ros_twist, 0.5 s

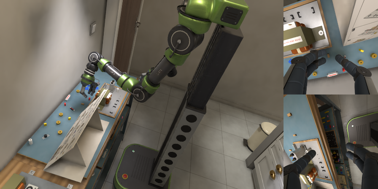R 220 -180 142, 34 0 -94, -93 16 -34, 72, tips 0 -45 146, 12 44 147, -12 44 147. L 525 126 155, -7 -1 -100, 35 94 -4, 21, tips 0 19 146, 12 -19 147, -12 -18 147. Base. Camera 135 1051 1021, 6 -78 -62, -95 -23 21

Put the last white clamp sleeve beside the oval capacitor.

right_twist: {linear: {x: 0.000, y: 0.000, z: 0.000}, angular: {x: 0.00, y: 0.00, z: 0.00}}
right_gripper: {position: 0.072}
right_thumb: {thumb_x: 0.000, thumb_y: 0.000, thumb_z: 0.000}
right_index: {index_x: 0.000, index_y: 0.000, index_z: 0.000}
right_middle: {middle_x: 0.000, middle_y: 0.000, middle_z: 0.000}
left_twist: {linear: {x: 0.110, y: 0.261, z: -0.008}, angular: {x: -0.05, y: -0.16, z: 0.00}}
left_gripper: {position: 0.021}
left_thumb: {thumb_x: 0.000, thumb_y: 0.000, thumb_z: 0.000}
left_index: {index_x: 0.000, index_y: 0.000, index_z: 0.000}
left_middle: {middle_x: 0.000, middle_y: 0.000, middle_z: 0.000}
cmd_vel: {linear: {x: 0.000, y: 0.000}, angular: {z: 0.000}}
